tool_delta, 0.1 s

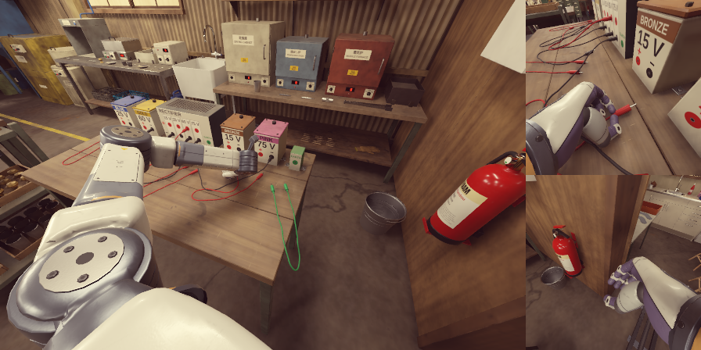R 522 242 107, 4 86 50, 100 0 -9, 22, tips 15 29 124, 21 65 126, 4 65 125, -12 66 122, -28 68 109. L -105 546 642, 19 86 47, 93 -1 -37, 0, tips 18 -35 106, 19 -52 108, 7 -45 64, -10 -42 57, -22 -42 52. Base. Head 39 41. Camera 545, 0 66 75, 100 0 0

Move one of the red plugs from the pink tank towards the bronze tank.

R500500500500500500499t500500500i500500500m500500500r500500500l500500500 L500500500500500500510t500507501i498486500m500501507r500501507l501503506
